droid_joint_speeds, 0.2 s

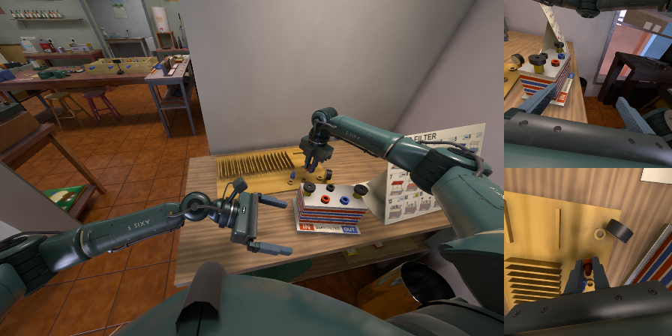R joints 71 47 -72 71 -104 90 92, 548 -347 62, -1 0 -100, -94 -35 1, 17. L joints 57 26 -83 110 -69 31 -55, 299 -137 134, -26 -92 -29, -96 28 0, 110. Torso joints 424. Base. Camera 111 -18 509, 73 -16 -67, -21 -98 0

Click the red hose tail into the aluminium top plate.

[0.31, 0.11, 0.12, 0.25, 0.12, 0.43, 0.17, 0.91, 0.00, 0.00, 0.00, 0.00, 0.00, 0.00, 0.00, 0.00, 0.000, 0.000, 0.000, 0.00]
